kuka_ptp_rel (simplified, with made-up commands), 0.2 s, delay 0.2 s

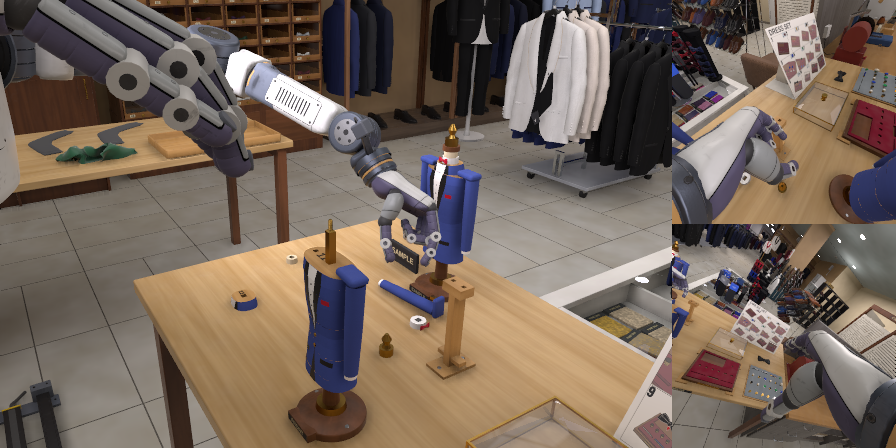R joints 112 99 -79 114 103 -65 -2, 449 -430 1367, 32 11 -94, 89 32 34, 96, tips 15 -12 123, 21 106 124, 4 106 125, -13 107 122, -28 104 102. L joints 80 42 -100 75 107 -26 25, 671 143 1047, -12 -56 -82, -99 15 4, 23, tips 15 -20 124, 15 -73 125, 6 -43 74, -10 -40 66, -22 -39 59. Torso joints 856. Camera 551 -670 1458, 1 92 -40, 100 -1 0

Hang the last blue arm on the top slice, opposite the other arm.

R: PTP_REL {A1 0.04, A2 -0.06, A3 0.10, A4 0.20, A5 -0.12, A6 -0.08, A7 0.27}
L: PTP_REL {A1 -1.59, A2 -0.78, A3 -0.17, A4 -1.05, A5 -19.80, A6 -5.30, A7 21.85}
L: GRIP(23.2)
